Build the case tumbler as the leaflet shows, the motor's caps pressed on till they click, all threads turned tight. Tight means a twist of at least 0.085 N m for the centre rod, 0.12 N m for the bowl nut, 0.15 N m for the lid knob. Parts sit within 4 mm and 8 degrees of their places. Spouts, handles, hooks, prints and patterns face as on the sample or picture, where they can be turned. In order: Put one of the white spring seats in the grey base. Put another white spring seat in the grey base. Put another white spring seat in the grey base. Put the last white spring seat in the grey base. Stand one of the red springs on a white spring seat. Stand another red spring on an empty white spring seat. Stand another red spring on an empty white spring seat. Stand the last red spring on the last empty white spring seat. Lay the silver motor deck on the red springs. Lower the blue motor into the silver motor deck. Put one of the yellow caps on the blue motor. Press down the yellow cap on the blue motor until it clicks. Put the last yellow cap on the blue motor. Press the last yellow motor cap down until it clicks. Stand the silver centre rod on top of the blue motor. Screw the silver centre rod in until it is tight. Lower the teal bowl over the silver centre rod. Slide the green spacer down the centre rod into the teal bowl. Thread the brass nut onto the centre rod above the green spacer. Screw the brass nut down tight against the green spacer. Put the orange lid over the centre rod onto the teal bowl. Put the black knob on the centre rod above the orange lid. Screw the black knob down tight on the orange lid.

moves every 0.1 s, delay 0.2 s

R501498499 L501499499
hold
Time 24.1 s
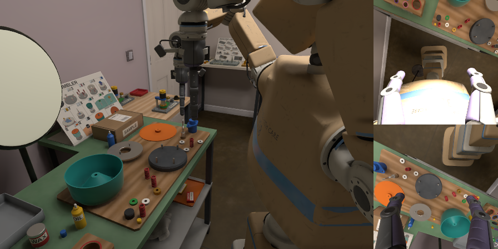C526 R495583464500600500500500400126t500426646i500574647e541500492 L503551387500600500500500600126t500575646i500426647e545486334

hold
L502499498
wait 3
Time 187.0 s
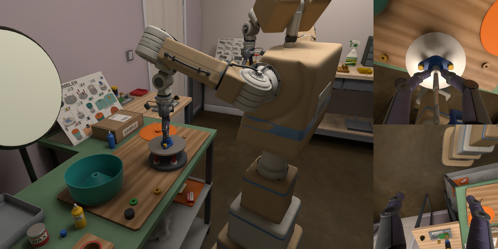C526 R580583572500600500439500421126t500426646i500574647e635500566 L476621475500600501508499600019t500518646i500483647e478523426

L501498499500464500500
L501498499500455500500t500501500i500498500
L500499498500454500500
L500499498500453500500
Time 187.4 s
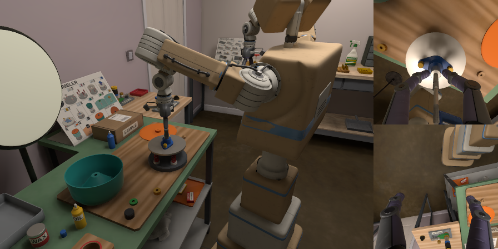C526 R580583572500600500439500421126t500426646i500574647e635500566 L476620475500600500472500596026t500522646i500479647e476526426

L501499499500457500500t500494500i500506500
L501499499500474500500
Lt500494500i500506500
Lt500498499i500503499
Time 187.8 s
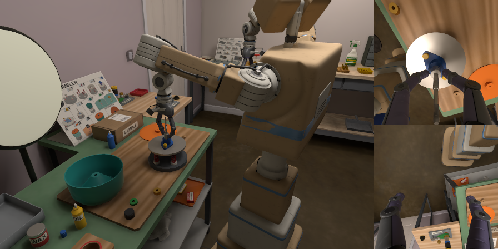C526 R580583572500600500439500421126t500426646i500574647e635500566 L476620475500600500420500560022t500519646i500481647e475529425

Lt500495498i500507497
Li500508497
L500499498500504500500t500494498i500508497
L500499499500523500500
L500499499500543500500t500494498
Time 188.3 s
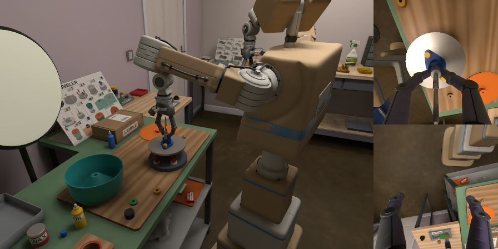C526 R580583572500600500439500421126t500426646i500574647e635500566 L476620475500600500419500558018t500518646i500483647e475529425

L501499499500552500500e504490503
L501499498500550500500
L500499498500532500500
hold
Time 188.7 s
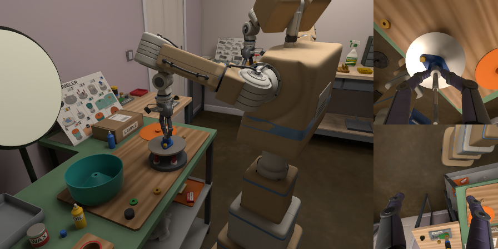C526 R580583572500600500439500421126t500426646i500574647e634499566 L476621475500600500468500595018t500517646i500483647e477526426

hold
hold
hold
Lt500489496i500516494
Lt500481492i500527488
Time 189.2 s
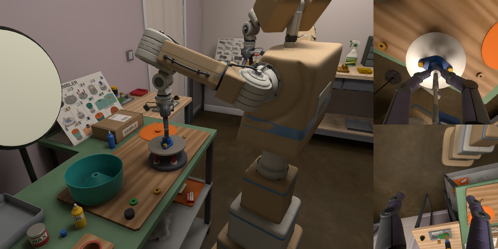C526 R580583572500600500439500421126t500426646i500574647e634500566 L476621475500600500486500599017t500517646i500483647e477525426

L501499499500501500500t500476488i500535481
L501498499500502500500t500476488
L500498499501510500500
L500498498501519500500
L501498498500523500500
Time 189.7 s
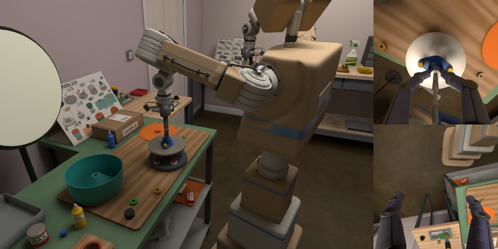C526 R580583572500600500439500421126t500426646i500574647e634500566 L476621475500600500489500599015t500516646i500484647e477525426

L501498499500521500500
L501498499500513500500
hold
hold
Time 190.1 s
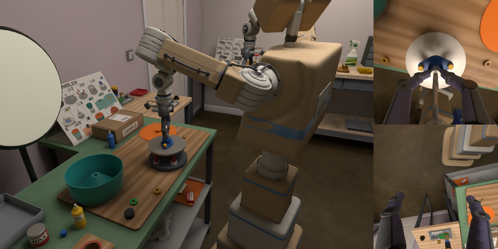C526 R580583572500600500439500421126t500426646i500574647e634500566 L476621475500600500519500598015t500516646i500484647e477524427

L500498499501510500500
L500498499501520500500
L501498499500523500500
L501498499500522500500e500502502
